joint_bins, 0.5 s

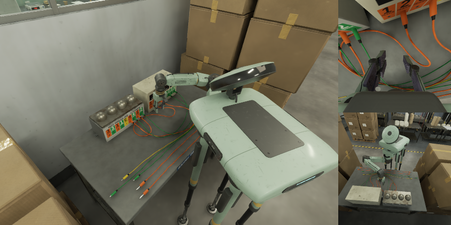R joints 36 110 -76 115 110 -92 69, 617 186 102, 7 2 -100, 22 -98 0, 44. Torso joints 583. Base. Camera -331 499 952, 69 -28 -67, -36 -93 3

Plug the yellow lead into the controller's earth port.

200 126 140 154 130 127 158 93 128 128 128 128
